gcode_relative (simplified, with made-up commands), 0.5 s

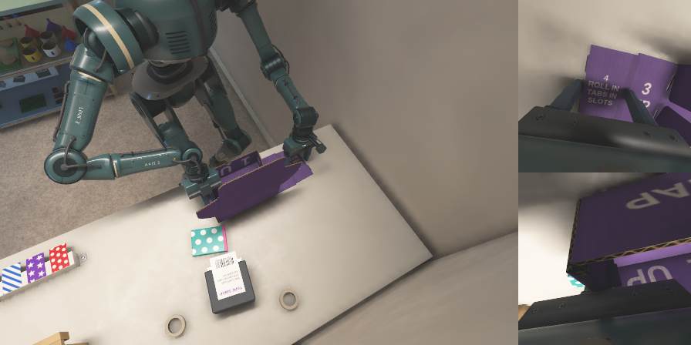R 409 -257 25, 47 -16 -87, 33 95 1, 9. L 508 77 18, 13 -14 -98, -32 -94 9, 80. Base. Camera 736 -440 915, -29 38 -88, 74 67 4

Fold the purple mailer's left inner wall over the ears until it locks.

T1 G91 G1 X0.0 Y0.0 Z0.0 A0.0 B0.0 C0.0 S7.1
T2 G91 G1 X-2.7 Y-8.9 Z21.7 A-0.5 B0.3 C0.2 S78.2
